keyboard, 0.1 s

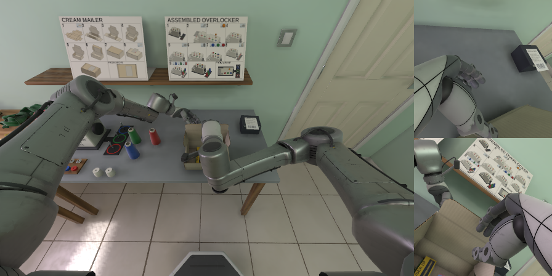R 3 436 430, 0 85 52, 0 -52 85, 28, tips 15 28 134, 25 73 136, 7 73 135, -11 73 131. L -64 540 627, 70 58 -42, -20 -40 -89, 84, tips 10 -1 134, 25 -101 135, 6 -101 135, -11 -101 132. Base. Head 0 46. Camera 1449, 0 72 69, 100 0 0

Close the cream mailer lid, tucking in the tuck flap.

R> a3 r9 w16 i3 q1
